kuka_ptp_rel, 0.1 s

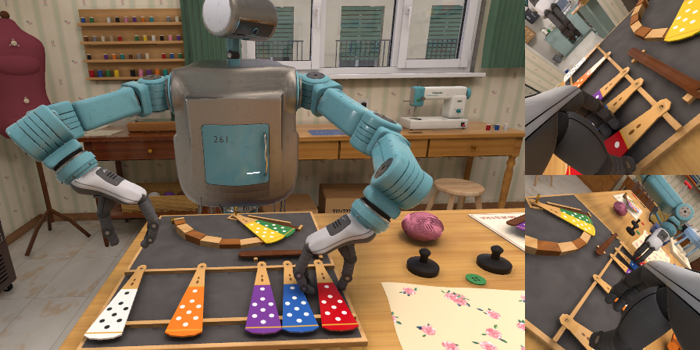R joints 88 37 -72 71 109 -77 -60, 579 -174 102, 0 1 -100, 0 100 1, 42, tips 15 18 125, 22 75 125, 4 75 126. L joints 82 23 -66 44 102 -78 -77, 624 173 24, 0 0 -100, 0 100 0, 41, tips 15 -19 124, 21 -75 125, 4 -75 125. Torso joints 226. Base. Camera 1112 49 385, -95 3 -30, 3 100 -1

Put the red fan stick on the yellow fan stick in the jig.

R: GRIP(42.4)
L: GRIP(22.8)
L: SET_thumb({thumb_x 0.1, thumb_y -1.1, thumb_z 0.3})
